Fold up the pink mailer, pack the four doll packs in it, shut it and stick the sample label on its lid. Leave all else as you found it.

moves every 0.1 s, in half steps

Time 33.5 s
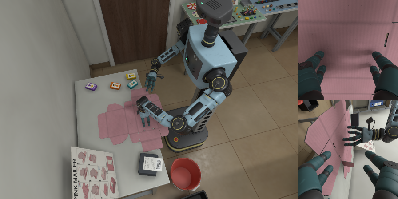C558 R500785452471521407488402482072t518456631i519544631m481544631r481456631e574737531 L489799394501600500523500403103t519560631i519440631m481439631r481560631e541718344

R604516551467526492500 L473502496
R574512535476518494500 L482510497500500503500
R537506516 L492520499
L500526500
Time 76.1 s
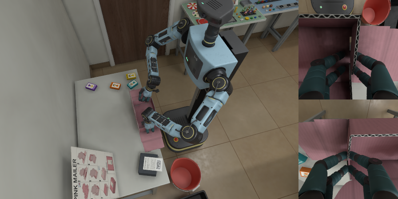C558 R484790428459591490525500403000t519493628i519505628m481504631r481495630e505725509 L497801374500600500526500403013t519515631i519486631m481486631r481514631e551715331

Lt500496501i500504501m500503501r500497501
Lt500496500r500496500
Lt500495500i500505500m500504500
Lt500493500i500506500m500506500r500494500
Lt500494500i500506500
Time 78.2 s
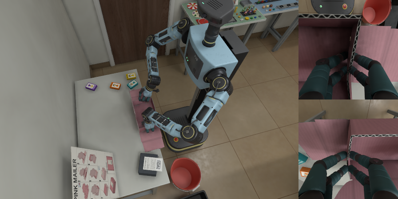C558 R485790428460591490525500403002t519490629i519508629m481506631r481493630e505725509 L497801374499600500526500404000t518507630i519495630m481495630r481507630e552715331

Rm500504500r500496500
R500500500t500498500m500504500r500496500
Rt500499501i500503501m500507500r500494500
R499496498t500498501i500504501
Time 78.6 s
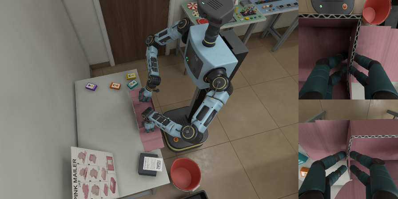C558 R485789429460591490525500403008t519488629i519511629m481512631r481488630e505725509 L497801374499600500526500404000t518507630i519495630m481495630r481507630e552715331

R499478498t500497502i500505502m500505500r500495501
R501460504
R516452531499500498500t500498501
R531458558493500495500r500499500
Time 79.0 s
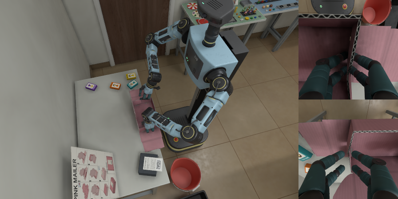C558 R487782431460591489525499403014t519485631i519515631m481516631r481484631e505723512 L497801374499600500526500404000t518507630i519495630m481495630r481507630e552715331

R537472571484502487500t500499500i500501500
R534488568473504481500
R529502562467506476500
R526514559464506473500
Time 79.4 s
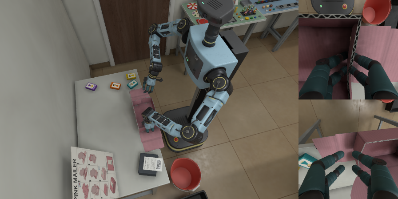C558 R493780443470592474522480404016t519484631i519516631m481516631r481484631e511718530 L497801374499600500526500404000t518507630i519495630m481495630r481507630e552715331

R523524559464506473500
R522530557464504473500
R521534553462504474500
R521536553462504474500
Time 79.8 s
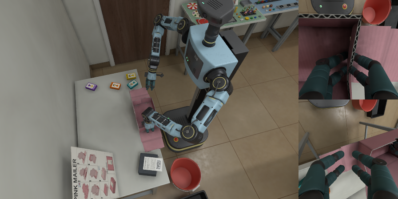C558 R499786453484587454514456411016t519484631i519516631m481516631r481484631e521709545 L497801374499600500526500404000t518507630i519495630m481495630r481507630e552715331

R521538553464506473500
R521538553465504474500
R516532547468504477500
R511528541472506482500
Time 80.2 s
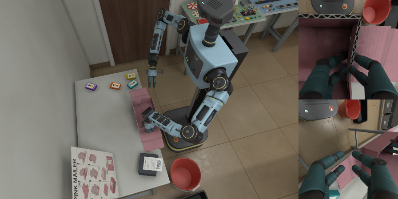C558 R503792462496577436504436423016t519484631i519516631m481516631r481484631e526702552 L497801374499600500526500404000t518507630i519495630m481495630r481507630e552715331

R510528536475506482500
R511530538476506481500
R515532540472504479500
R515532542466504479500e541536505
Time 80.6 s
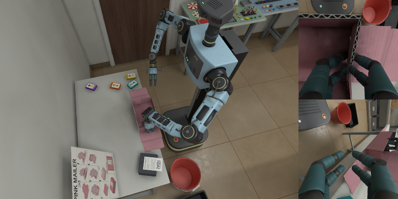C558 R506797469502566425493425434016t519484631i519516631m481516631r481484631e530703553 L497801374499600500526500404000t518507630i519495630m481495630r481507630e552715331

R516532544462506477500e544548499
R511524535470506483500e537540497
R508514519
hold
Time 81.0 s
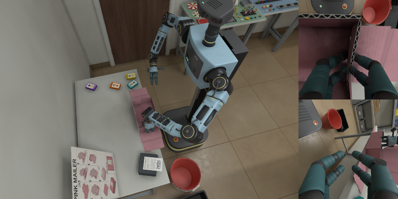C558 R509801475505553415484417447016t519484631i519516631m481516631r481484631e536710553 L497801374499600500526500404000t518507630i519495630m481495630r481507630e552715331

R500502497
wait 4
R497500497
hold
hold
R497502497
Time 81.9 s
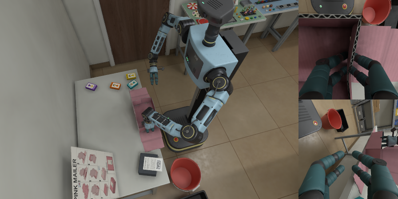C558 R509801474505553415484417447016t519484631i519516631m481516631r481484631e536710553 L497801374499600500526500404000t518507630i519495630m481495630r481507630e552715331

Rt500496502i500504502m500504502r500496502
Rt500482504i500518504m500518504r500482504
Rt500467503i500536503m500536503r500465503
Rt500459499i500543499m500543499r500457499
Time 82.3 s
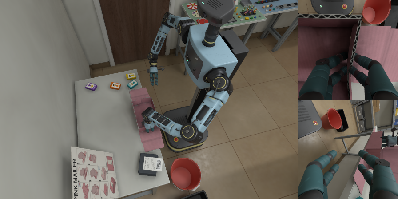C558 R508801474505553415484417447061t519460635i519538635m481538635r481462635e536710553 L497801374499600500526500404000t518507630i519495630m481495630r481507630e552715331

Rt500467496i500535496m500535496r500465496
Ri500521496m500521496
Rt500492498
Lt500474482i500536469m500537468
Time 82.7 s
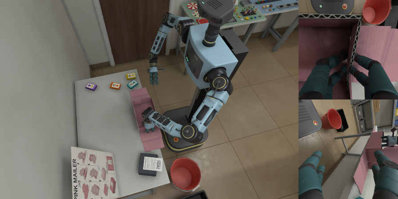C558 R508801474505553415484417447112t519434631i519565631m481565632r481435631e536710553 L497801374499600500526500404000t518507630i519495630m481495630r481507630e552715331

Rt500501500i500499500m500499500r500501500
R493526498t500511500i500490500m500490500r500509500
R486560496t500511503i500484504m500484504r500516504e511560473
R481586493t500504499i500497499m500497499r500504499e517586455
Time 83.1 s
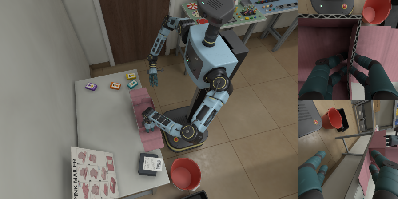C558 R507807474506552415484416447096t519444633i519555633m481555633r481445633e537714551 L497801374499600500526500404000t518507629i519495630m481495630r481507630e552715331

R478598492t500502499i500499499m500499499r500502499e521594441
R467586489e507584434
R449566483502502499500t500502500i500498499m500499499r500501499e484566432
R442538481t500509502i500488502m500488502r500513502
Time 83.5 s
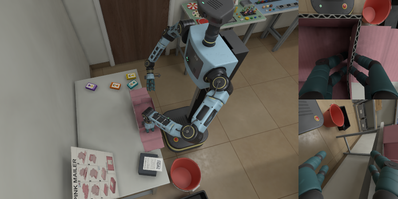C558 R502820472506552415484416448095t519445631i519556632m481556632r481444631e538730539 L497801374499600500526500404000t518507629i519495630m481495630r481507630e552715331

R450516484t500501500i500500499m500500499r500501500
R468502490t500506500i500492501m500491501r500509501
R483496496t500498499i500502499m500502499r500497499
R493476501t500501500i500498500m500498500r500502500
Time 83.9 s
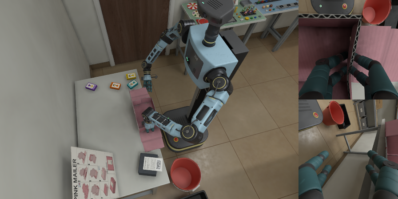C558 R495822471505552415483417447085t519449632i519550632m481550632r481451632e535733535 L497801374499600500526500404000t518507629i519495630m481495630r481507630e552715331

R496446501i500501499m500502499r500498499
R499422498501498502500t500502500i500498500m500498500r500503500
R498412491501496502500t500509500i500488500m500488500r500512500
R499412483500488503500t500518500i500474499m500474499r500527499
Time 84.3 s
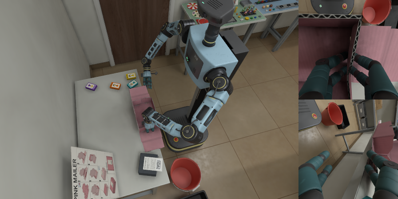C558 R495810470505554416484417446080t519452632i519548632m481547632r481453632e535724543 L497801375499600500526500404000t518507629i519495630m481495630r481507630e552715331

R496414474500482506500t500526497i500462494m500462494r500538493
R497418463501478507500t500495499i500507499m500509499r500492499e476454521
R501422455502478509500t500488500i500517500m500522499r500482500e473460515
R506430442501482507500m500532500
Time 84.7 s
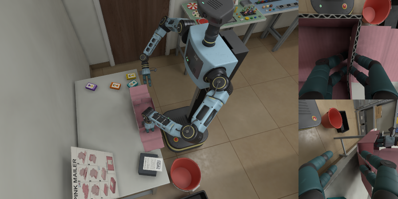C558 R495793464514555418496417444066t519457631i519539632m481539632r481461632e531715548 L497801375499600499526500404000t518507629i519495629m481495630r481507630e552715331

R511440433500486506500t500497499i500508499m500521497r500491499
R512450424497490505500m500514497
R515460419497492505500i500499497m500506498r500501496
R516472416497492505500t500502500i500498500m500496501r500503500
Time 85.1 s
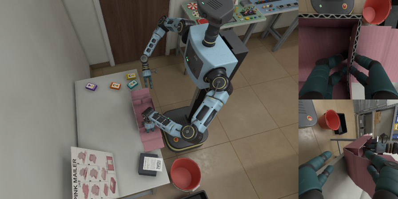C558 R498784450517555418503417444070t519456630i519543630m481552629r481457629e528714547 L497801375499600499526500404000t518507629i519495629m481495630r481507630e552715331

R517482415498492504500t500509500i500487500m500482502r500513500
R507492452500496503500t500518498i500474497m500468499r500526497
R494500508502502499500t500525494i500463489m500457492r500537489
R483514551502506496500t500521493i500469488m500464490r500531488
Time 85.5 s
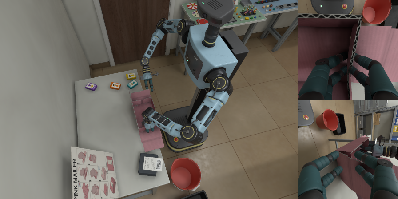C558 R499783445517555419504417444021t519478627i519515626m481517627r481485625e526717545 L497801375499600500526500404000t518507629i519495630m481495630r481507630e552715331

R479526568502506496500t500515492i500477486m500473489r500522487
R477538566502506496500t500478500i500530502m500532504r500470502e509490511
R476548562503506495500t500483492i500527496m500528489r500477495
R465542543507500499500i500526496m500524490r500477495
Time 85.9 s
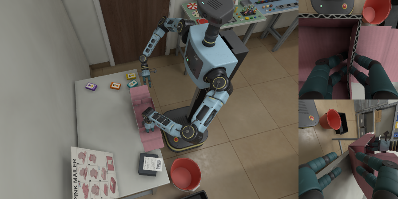C558 R495790457516556419500418443042t519468621i519526621m481529623r481474621e529715547 L497801375499600500526500404000t518507629i519495629m481495630r481507630e552715331

R449524517510492505500m500507489r500491493
R436508499513486512500
R433502489514484514500
R433500486517486514500
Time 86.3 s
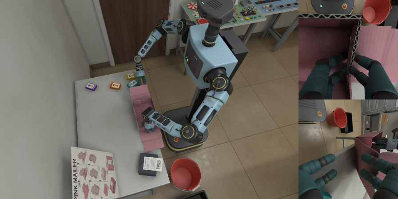C558 R486792458519562423509421439048t519468616i519532616m481532616r481468616e524718542 L497801375499600500526500404000t518507629i519495629m481495630r481507630e552715331

R435496485519488516500
R453486472510492512500
R482474457500496506500
R506468442492498499500
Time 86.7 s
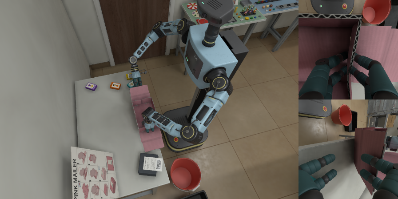C558 R477790453519568429518426435048t519468616i519532616m481532616r481468616e519719537 L497801375499600500526500404000t518507629i519495629m481495630r481507630e552715331

R515468435486500496500
R518474432485500494500
R519482429485500494500e492514478
R517490428486500496500
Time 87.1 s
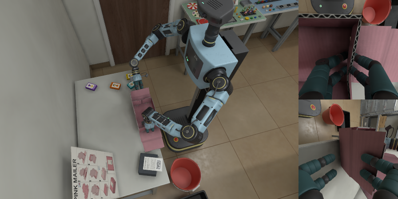C558 R481784440521560423516420442048t519468616i519532616m481532615r481468616e518721534 L497801375499600500526500404000t518507629i519495629m481495630r481507630e552715331

R517496428486500496500
R513500444489500496500
R507502471493500498500
hold
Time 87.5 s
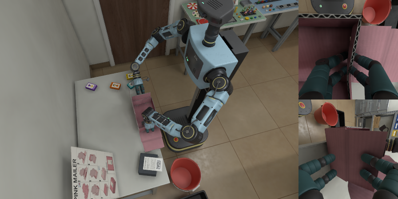C558 R483784431522554419514416447048t519468616i519532615m481532615r481468616e517725529 L497801375499600500526500404000t518507629i519495630m481495630r481507630e552715331

hold
R499500498
hold
R499500496503500500500
R501500492511500504500
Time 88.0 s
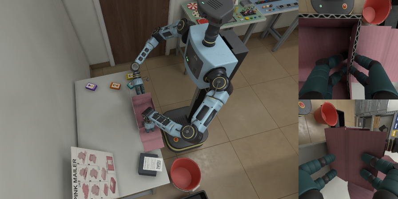C558 R483783431522555419515416447048t519468616i519532615m481532615r481468616e517725529 L497801375499600500526500404000t518507629i519495629m481495630r481507630e552715331

R503500485518500506500
R503500482524500506500
R505502478526500506500i500501501
R505506475531500508500m500501501
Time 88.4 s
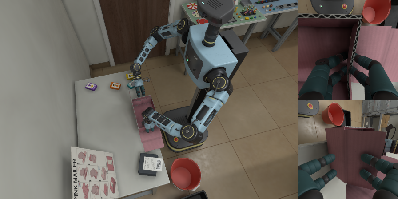C558 R484784429519565427517424437047t519468616i519531615m481531615r481468616e513722528 L497801375499600500526500404000t518507629i519495629m481495630r481507630e552715331

R506510474536500509500
R505512475540500510500i500502501
R505514478540500510500m500502501
R503514482542500512500
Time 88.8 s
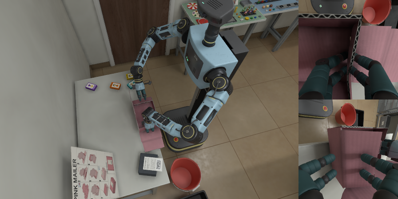C558 R485785426516579441521439423047t519468616i519531616m481531615r481468616e507720522 L497801375499600500526500404000t518507629i519495629m481495630r481507630e552715331

R501514486542500512500i500502501e467488449
R501514489542500512500e466488445
R501514489542500512500
R501518492542500512500
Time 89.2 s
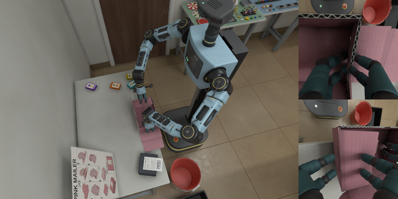C558 R485788424509593466525464410048t519468616i519532616m481533616r481468616e502718513 L497801375499600500526500404000t518507629i519495629m481495630r481507630e552715331

R499522493540502510500
R499530496539502509500m500499500
R497540497536500509500
R497548500532500510500i500501500m500499499
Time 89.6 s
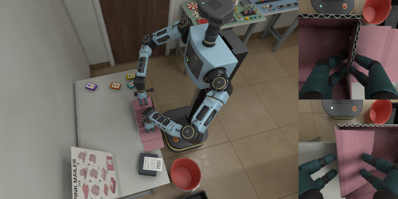C558 R485793423503599489526488404049t519468616i519533616m481533616r481468616e499719501 L497801375499600500526500404000t518507629i519495630m481495630r481507630e552715331

R497552505528500508500
R494552515524500506500
R496544519521500506500
R494528515i500500499
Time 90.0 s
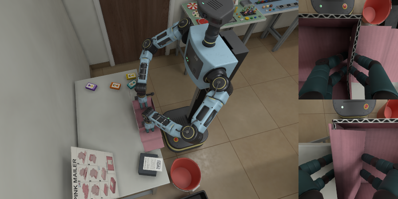C558 R485802425499600504526504404049t519468616i519533616m481532615r481468616e500721493 L497801375499600500526500404000t518507629i519495630m481495630r481507630e552715331

R496512511
R495504510
R495500512
R493498516i500501500
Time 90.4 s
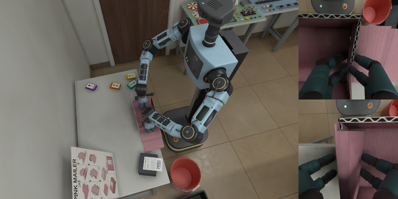C558 R484803427498600507526507404048t519468616i519532616m481532615r481468616e500721493 L497801375499600500526500404000t518507629i519495630m481495630r481507630e552715331

R493496519m500501500
R493494519
R492492522i500499499m500499499
R491492523
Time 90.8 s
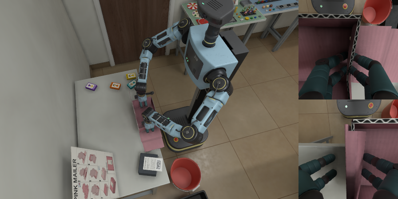C558 R484802429497600507526507404051t519468616i519535618m481535617r481468616e500721496 L497801375499600500526501403000t518507629i519495630m481495630r481507630e552715331

R491492523i500496497m500497498
R493494519m500496497
Ri500494496m500495497
Ri500494496m500494496
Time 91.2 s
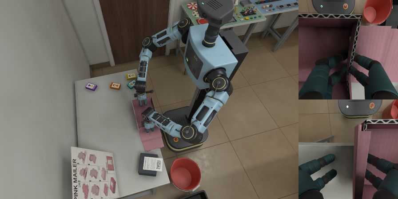C558 R483801432497600507526507404051t519468616i519535617m481535617r481468616e499720498 L497801375499600501526501403000t518507629i519495629m481495630r481507630e551715331

Ri500494495
Rm500495496
Ri500494496m500495496
Ri500495496
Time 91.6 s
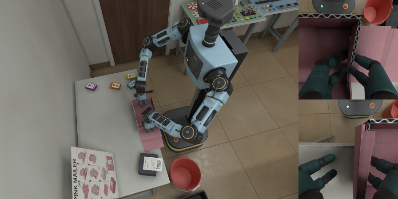C558 R483801432497600507526507404048t519468616i519532616m481532616r481468616e499720498 L497801375499600501526501403000t518507629i519495629m481495630r481507630e552715331

Rm500496497
R497500505
hold
hold
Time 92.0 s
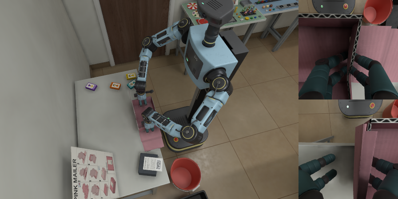C558 R483801432497600507526507404047t519468616i519531615m481531615r481468616e499720498 L497801375499600501526501403000t518507629i519495629m481495630r481507630e552715331

R495498507
R494498508
R494498508i500497498m500498498
Rm500498499
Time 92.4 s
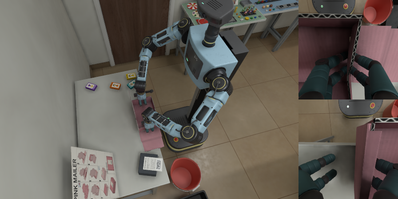C558 R482801433497600507526507404047t519468616i519531615m481531615r481468616e499720498 L497801375499600501526501403000t518507629i519495629m481495630r481507630e552715331

Ri500498498
R495498504
Ri500498498m500498499
hold
Rm500498499
R497498503497500500500i500498499
R497502497489500496500m500498499
R501504492478500492500
